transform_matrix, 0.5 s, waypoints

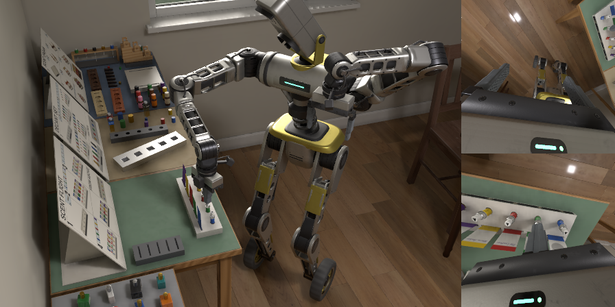R 502 -108 880, 1 0 -100, 29 96 0, 0. L 336 222 1191, 0 0 -100, 0 -100 0, 110. Base. Camera 1532 627 2015, -68 -43 -60, -53 85 0
right matrix: -0.957 0.289 0.009 0.502 0.289 0.957 -0.003 -0.108 -0.009 0.000 -1.000 0.880; gripper: 0.000
left matrix: 1.000 0.001 0.002 0.336 0.001 -1.000 0.000 0.222 0.002 0.000 -1.000 1.191; gripper: 0.110
base: 0.000 0.000 0.000

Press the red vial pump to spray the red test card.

right matrix: -0.957 0.289 0.001 0.476 0.289 0.957 -0.007 -0.139 -0.003 -0.006 -1.000 0.896
left matrix: 1.000 0.001 0.001 0.337 0.001 -1.000 0.000 0.222 0.001 0.000 -1.000 1.190
